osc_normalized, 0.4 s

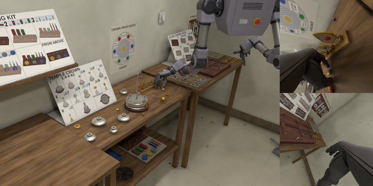R 308 -283 188, 12 -38 -92, 92 -30 25, 96, tips 15 -12 123, 26 105 124, 5 106 125, -16 106 122, -40 102 103. L 229 421 19, -54 30 -79, -31 -94 -14, 17, tips 15 -24 124, 22 -69 126, 5 -43 74, -11 -40 66, -27 -38 59. Base. Camera -1541 937 888, 87 -18 -45, -18 -98 5

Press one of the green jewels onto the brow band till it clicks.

[0.000, 0.000, 0.000, 0.000, 0.000, 0.000, -1.00, 0.000, 0.000, 0.000, 0.000, 0.000, 0.000, 0.000, 0.000, 0.000, 0.000, 0.000, 0.000, 0.000, 0.000, 0.000, 0.000, -0.001, -0.015, 0.000, 0.000, 0.000, 0.65, 0.000, 0.000, 0.000, 0.000, 0.000, 0.000, 0.000, 0.000, 0.000, 0.000, 0.000, 0.000, 0.000, 0.000, 0.000, 0.000, 0.000, 0.000]
